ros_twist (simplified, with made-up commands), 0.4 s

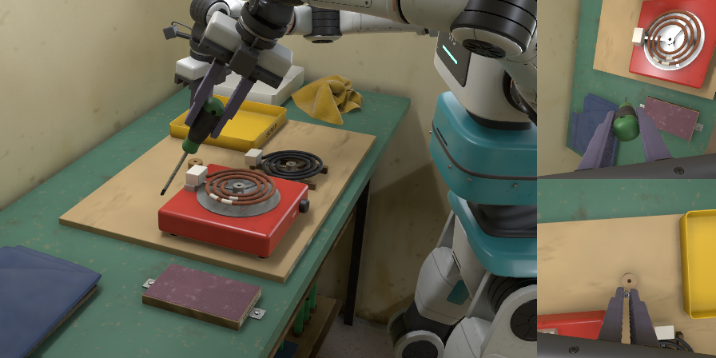R 607 -165 115, 10 -7 -99, -58 -82 0, 10. L 573 194 284, 44 -15 -88, -89 1 -45, 33. Base. Camera 510 1202 714, -4 -89 -46, -100 2 4

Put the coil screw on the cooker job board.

right_twist: {linear: {x: 0.010, y: -0.022, z: -0.077}, angular: {x: 0.00, y: 0.00, z: -0.12}}
right_gripper: {position: 0.000}
left_twist: {linear: {x: 0.000, y: 0.000, z: 0.000}, angular: {x: 0.00, y: 0.00, z: 0.00}}
left_gripper: {position: 0.000}
cmd_vel: {linear: {x: 0.000, y: 0.000}, angular: {z: 0.000}}
